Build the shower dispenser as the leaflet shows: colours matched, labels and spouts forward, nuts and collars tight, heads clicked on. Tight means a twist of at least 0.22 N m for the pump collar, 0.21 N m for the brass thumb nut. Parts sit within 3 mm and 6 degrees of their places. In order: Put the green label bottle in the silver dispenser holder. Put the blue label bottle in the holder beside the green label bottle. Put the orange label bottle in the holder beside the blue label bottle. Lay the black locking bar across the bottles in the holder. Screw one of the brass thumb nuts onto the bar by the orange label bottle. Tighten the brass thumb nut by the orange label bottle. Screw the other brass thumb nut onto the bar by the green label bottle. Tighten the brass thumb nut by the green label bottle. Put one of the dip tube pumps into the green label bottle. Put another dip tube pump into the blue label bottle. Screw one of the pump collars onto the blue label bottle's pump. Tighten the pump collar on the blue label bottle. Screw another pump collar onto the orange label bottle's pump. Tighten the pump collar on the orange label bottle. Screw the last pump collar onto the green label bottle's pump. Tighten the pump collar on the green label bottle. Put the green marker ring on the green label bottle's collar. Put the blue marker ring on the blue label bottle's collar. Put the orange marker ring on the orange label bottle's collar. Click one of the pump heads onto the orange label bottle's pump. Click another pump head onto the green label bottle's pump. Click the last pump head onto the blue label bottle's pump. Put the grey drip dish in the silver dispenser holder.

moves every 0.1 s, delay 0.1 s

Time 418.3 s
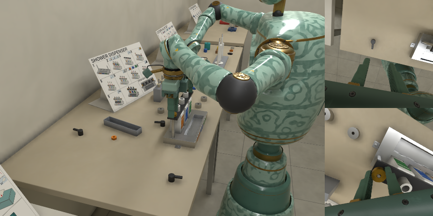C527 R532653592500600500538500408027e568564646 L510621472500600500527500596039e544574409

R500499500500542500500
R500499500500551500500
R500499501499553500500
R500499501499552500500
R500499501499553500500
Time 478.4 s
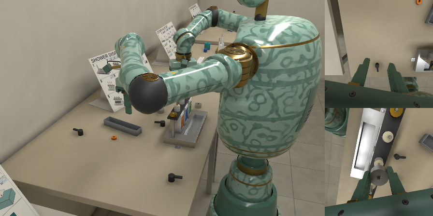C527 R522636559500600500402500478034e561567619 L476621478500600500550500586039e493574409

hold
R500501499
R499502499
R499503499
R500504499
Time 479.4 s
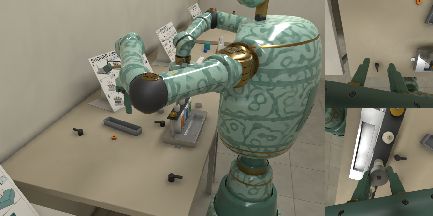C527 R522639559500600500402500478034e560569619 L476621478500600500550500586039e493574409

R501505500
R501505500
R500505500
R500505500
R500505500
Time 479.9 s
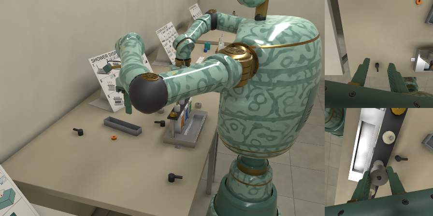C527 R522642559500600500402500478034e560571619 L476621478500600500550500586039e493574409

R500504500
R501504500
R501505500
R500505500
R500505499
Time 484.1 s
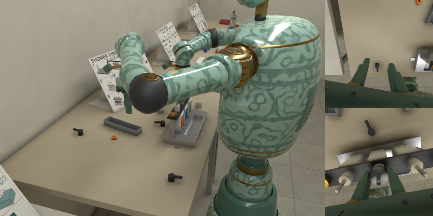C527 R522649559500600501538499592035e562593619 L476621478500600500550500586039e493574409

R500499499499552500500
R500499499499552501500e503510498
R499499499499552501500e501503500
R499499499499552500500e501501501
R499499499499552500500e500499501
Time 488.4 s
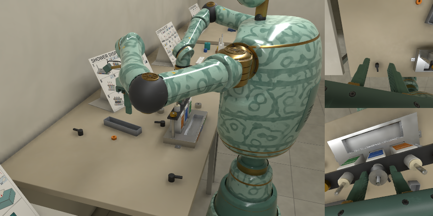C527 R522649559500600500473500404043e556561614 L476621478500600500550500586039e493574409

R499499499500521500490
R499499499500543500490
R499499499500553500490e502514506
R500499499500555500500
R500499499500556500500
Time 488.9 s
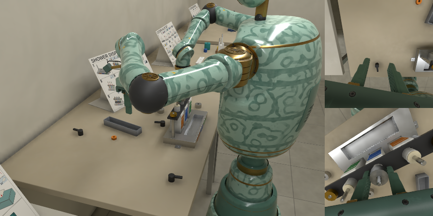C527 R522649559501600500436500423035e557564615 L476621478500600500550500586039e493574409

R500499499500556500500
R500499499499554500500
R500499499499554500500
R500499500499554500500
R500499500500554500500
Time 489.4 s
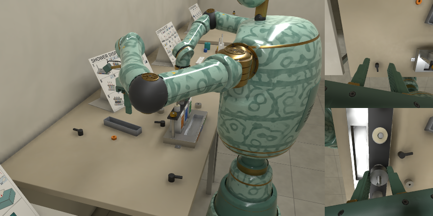C527 R522650559500600500401500515035e558570617 L476621478500600500550500586039e493574409

R500499499500554500500
R500499499499554500500
R500499499499554500500
R501499499499553500500
R501499499499554500500
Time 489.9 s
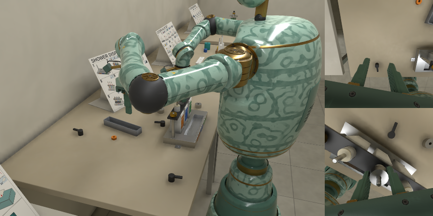C527 R522650559500600500460500592035e559577619 L476621478500600500550500586039e493574409

R501499499499554500500
R500499499499554500500
R500499499499554500500
R500499499499554500500
R500499499498554501500
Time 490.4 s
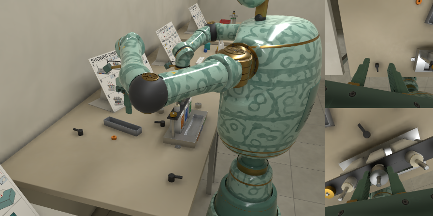C527 R522650560501600501557499582035e560585619 L476621478500600500550500586039e493574409

R500499499498554501500
R500499499499554501500
R499499499499554500500e504521497
R499499499499550501500
R499499499499531501500
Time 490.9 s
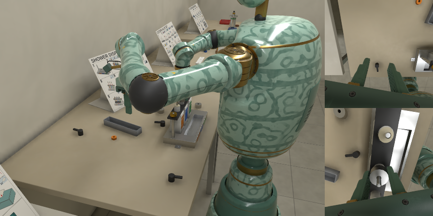C527 R522650560501600500600499495035e563595619 L476621478500600500550500586039e493574409

R499499499500511501500
R499499499500502501500
hold
R500500500500500500500
hold
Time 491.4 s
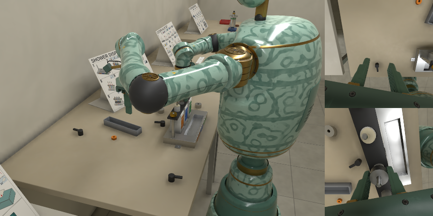C527 R522650560501600500594499467035e563598618 L476621478500600500550500586039e493574409

hold
hold
R500499499500493501514
R499499499500485501511
R499499498500469501500
R500499499500453500500
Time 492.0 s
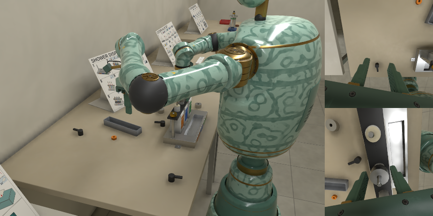C527 R522650559500600500598500483046e563597619 L476621478500600500550500586039e493574409

R501499500501445500500
R501499500501445500500
R501499499500445500500
R500500500500445500500
R500500500500444500500
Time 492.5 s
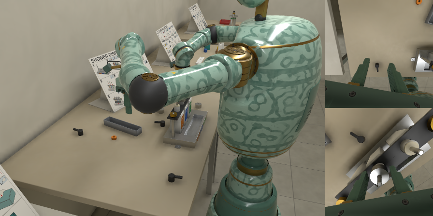C527 R522650559500600500567500574046e561588619 L476621478500600500550500586039e493574409

R501499500500444500500
R501499500500444500500
R501499500500444500500
R500500499500445501500
R500500499500445501500
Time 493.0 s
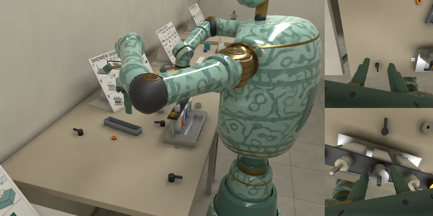C527 R522650559500600500469500595046e559579619 L476621478500600500550500586039e493574409

R501499500500444500500
R501499500501444500500
R500500500501445500500
R500500500500445500500
R501499500500444500500
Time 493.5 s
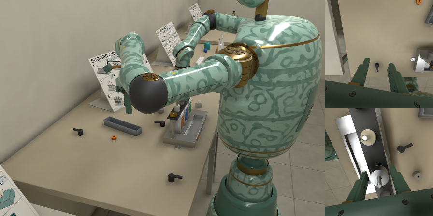C527 R522650559500600500402500521046e558571617 L476621478500600500550500586039e493574409

R501499500500445500500
R501500500500445500500
R500499499500444500500
R500499500501444500500
R500500500501444500500
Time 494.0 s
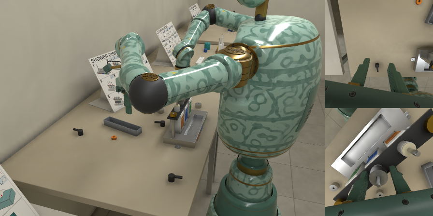C527 R522650559500600500432500426046e557564615 L476621478500600500550500586039e493574409

R501500500500444500500
R501500500500449500460
R500499500500468500460
R500499498500492500465
R500499498500520500500
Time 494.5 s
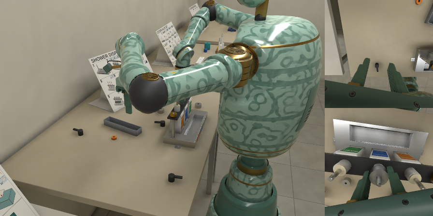C527 R522650560500600500506500400035e556559613 L476621478500600500550500586039e493574409

R500499498500542500500
R500499499500552500500
R500499499499554500500e503514507
R500499499499554500500
R500499499499554500500
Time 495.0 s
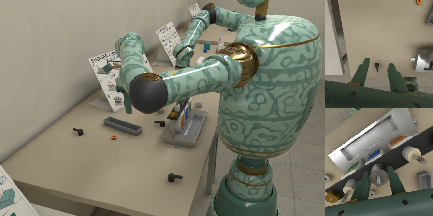C527 R522650560500600500433500426035e557563614 L476621478500600500550500586039e493574409

R500499499499554500500
R500499499499554500500
R500499499499554500500
R500499499499553500500
R500499499499553500500
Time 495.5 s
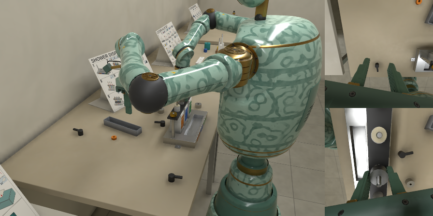C527 R522650560500600500401500517035e558569617 L476621478500600500550500586039e493574409

R500499499499553500500
R500499499500553500500
R500499499499553500500
R500499499499553500500
R500499499499553500500
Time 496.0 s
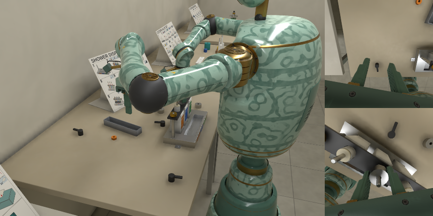C527 R522650560500600500460500592035e559576618 L476621478500600500550500586039e493574409

R500499499499553500500
R500499499499553500500
R500499499499553500500
R500499499499553501500
R500499499499553501500
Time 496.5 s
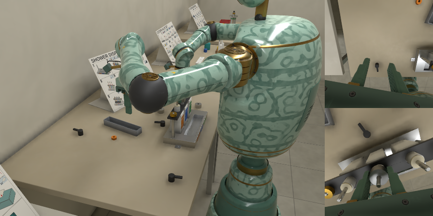C527 R522651560501600501555499584035e560584619 L476621478500600500550500586039e493574409

R500499499498553501500
R499499499498553501500
R499499499499553501500
R499499499499553501500
R499499499499549501500
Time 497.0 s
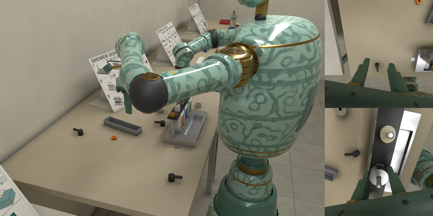C527 R522651560501600501600499499035e562593619 L476621478500600500550500586039e493574409

R499498499499530501500
R499498499500511501500
hold
hold
R499498499500494501515
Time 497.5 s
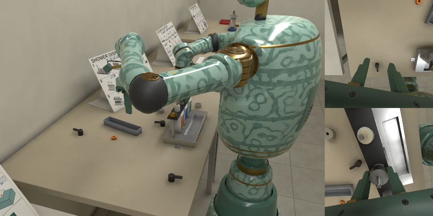C527 R522651559501600500593500462035e563598618 L476621478500600500550500586039e493574409

R499498499500485501511
R500499499500468500500
R501500500500453500500
R501500500500446500500e497486502
R500499500501444501500
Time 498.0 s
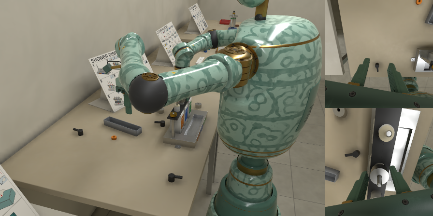C527 R522651559500600500599500516046e562594619 L476621478500600500550500586039e493574409

R500499500501444501500
R501499499500445500500
R501500499500445500500
R501500500500444500500
R501500500501444500500
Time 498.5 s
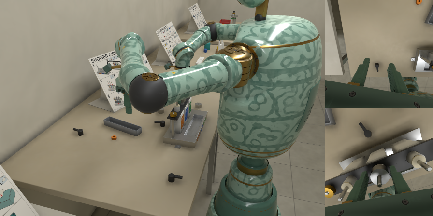C527 R522651559500600500536500593046e561585619 L476621478500600500550500586039e493574409

R500499500501445500500
R500499500500445500500
R500499500500445500500
R500499500500445500500
R501500500500445500500
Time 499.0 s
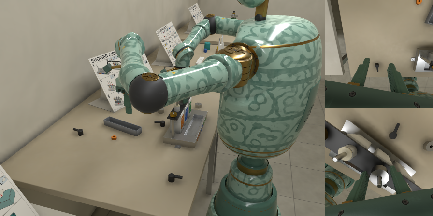C527 R522651559500600500438500579046e559576618 L476621478500600500550500586039e493574409

R501500500500444500500
R501499500500444500500
R500499500500445500500
R500500499500445500500
R501500499500445500500
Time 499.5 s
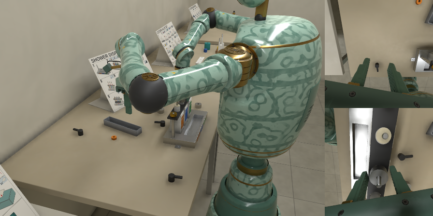C527 R522651559500600500401500487046e557568616 L476621478500600500550500586039e493574409

R501499500500445500500
R501499500500444500500
R500500500500444500500
R500500500500445500500
R500499500500445500500
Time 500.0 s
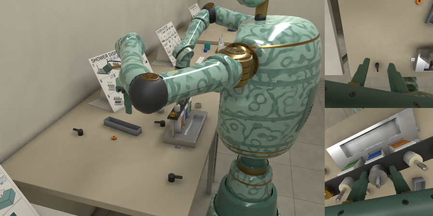C527 R522651559500600500461500408046e556562614 L476621478500600500550500586039e493574409

R501499500500445500500
R501500500501449500460
R500500500501468501460
R501500498500492500465
R500500499500521500500
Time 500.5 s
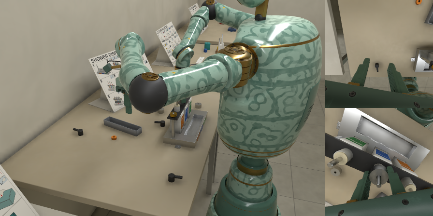C527 R522651560500600500539500408035e555558611 L476621478500600500550500586039e493574409

R500500499500544500500
R500500499500554500500
R500500498500557500500
R500500498499557500500
R500500498499557500500
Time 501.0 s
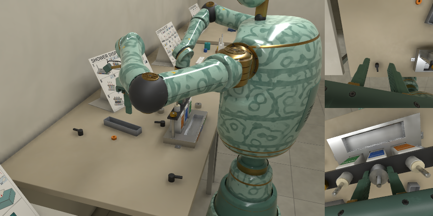C527 R522651560500600500458501409035e556561613 L476621478500600500550500586039e493574409

R500499498499557500500e503515507
R500499498499557500500
R500499498499556500500
R500499498499556501500
R500499498499557501500
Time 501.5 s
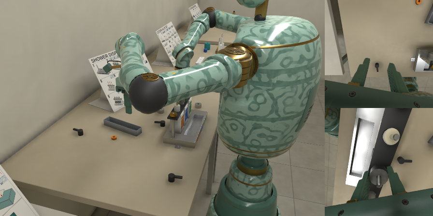C527 R522651560501600500401501490035e557567616 L476621478500600500550500586039e493574409

R500499498499557500500
R499499498499557500500
R499499498499557500500
R499499499499556500500
R499499499499557500500
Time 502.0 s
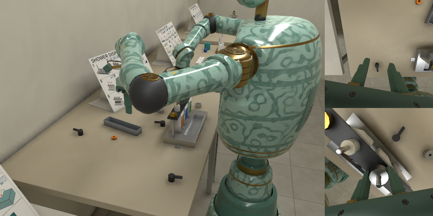C527 R522651560501600500441500581035e558574618 L476621478500600500550500586039e493574409

R499499499499557501500
R499499499499557501500
R499499499499557500500
R499499499499556500500
R499499499499557500500
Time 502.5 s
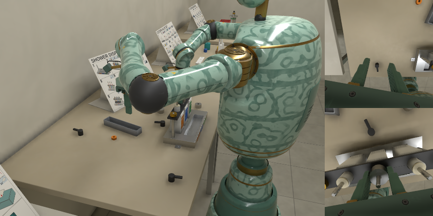C527 R522651559500600501539499592035e560583619 L476621478500600500550500586039e493574409

R499499499499554501500
R499499499499540501500
R499499499499524501500
R499499499499517501500
R499498500499515501500
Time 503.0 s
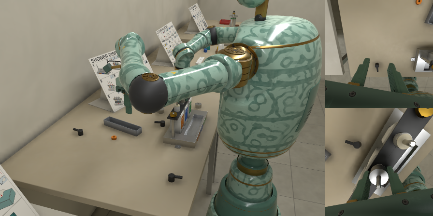C527 R522651559501600501590499544035e561590619 L476621478500600500550500586039e493574409

R499498500499515501500
R499498499499515501500
R499498499499514501500
R499498499499514501500
R499498499500515500500
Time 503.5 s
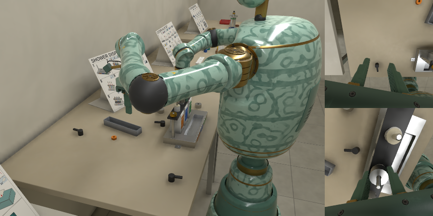C527 R522651559500600500598500520035e562592619 L476621478500600500550500586039e493574409

R499499500500515500500
R499499500500515501500
R499499500500515501500
R500500500500500500500
hold
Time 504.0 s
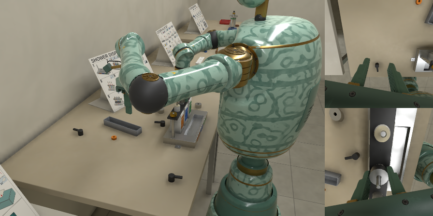C527 R522651559501600500600499498034e562594619 L476621478500600500550500586039e493574409

hold
hold
hold
R500500500500500500514
R500500500500500500512
hold
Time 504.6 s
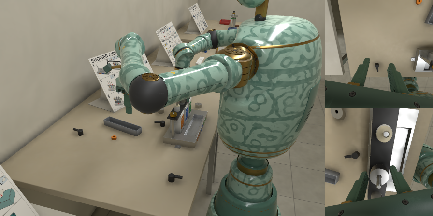C527 R522651559501600500600499502048e562594619 L476621478500600500550500586039e493574409

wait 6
R501499500
hold
hold
R500497500
R501485500
R500472502500499500500
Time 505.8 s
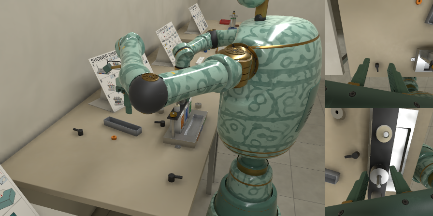C527 R522650559501600500600499502046e562594619 L476621478500600500550500586039e493574409

R494467512500496500500
R486471525500492500512
R478487538500487500500
R473506546500483500500
R473525546500481500500
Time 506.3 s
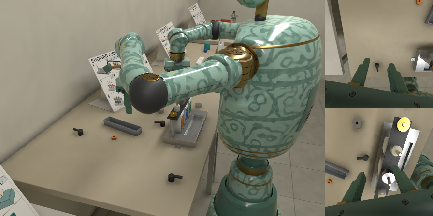C527 R515639572501600500598499517058e564583623 L476621478500600500550500586039e493574409

R476537541501480501500
R480546535501479501500
R482551530500479501500
R483553528500480501500
R485552527500482502500
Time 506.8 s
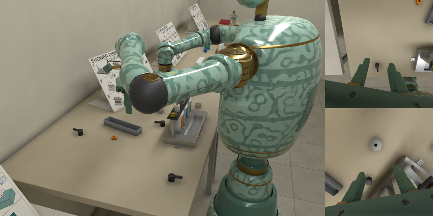C527 R503661592501600500585499553058e566590624 L476621478500600500550500586039e493574409

R489545521500486502500
R493536513501490501500
R496520506501495501500
R499508501
hold
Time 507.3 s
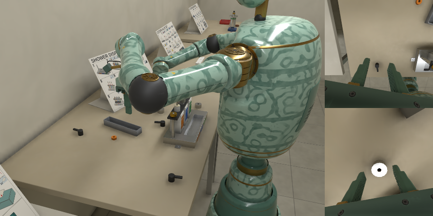C527 R499679600500600500573500568058e564599619 L476621478500600500550500586039e493574409

hold
hold
R500501499
R500502499
R500504500
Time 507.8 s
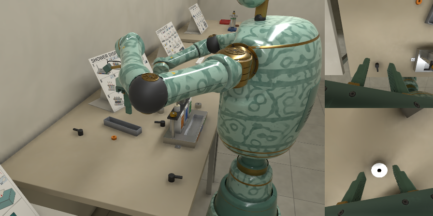C527 R499679600500600500573500568058e564600619 L476621478500600500550500586039e493574409

R500504500
R501504500
R501504500
R500505500
R500505499
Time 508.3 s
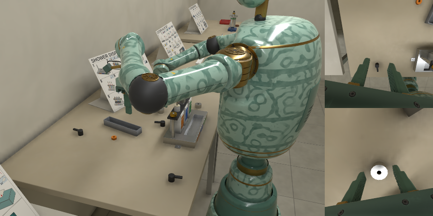C527 R499682600500600500573500568058e564601618 L476621478500600500550500586039e493574409

R500504500
R500504500
R500505500
R501505499
R501504500
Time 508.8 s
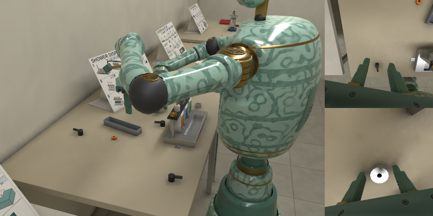C527 R499685600500600500573500568058e564603617 L476621478500600500550500586039e493574409

R500504500
hold
hold
hold
R501499500500500500460
R501500500500500500460
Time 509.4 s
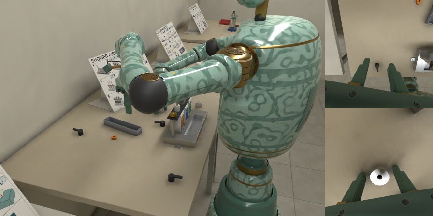C527 R499686600500600500573500568058e564604616 L476621478500600500550500586039e493574409

R500500500500500500460
R500500500500500500490
R500500500500500500490
R500500500500500500490
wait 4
R500488495500496500500
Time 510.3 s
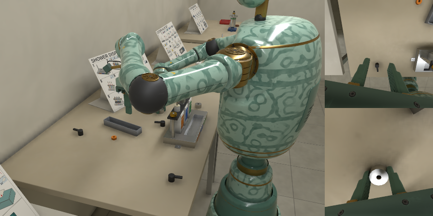C527 R499686600500600500573500568035e564604616 L476621478500600500550500586039e493574409

R499475487500492500500
R496467474500484500500
R495466462500476500500
R495466456501471500500
R496466456500469500500
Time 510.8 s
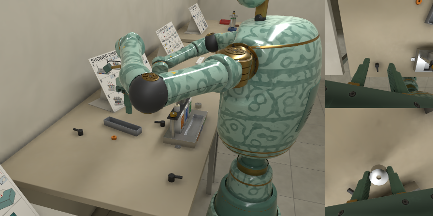C527 R497674590500600500556500583035e561596617 L476621478500600500550500586039e493574409

R501468458500468499500
R505469460500468500500
R509469461500468500500
R513469463500468500500
R518468464500468499500
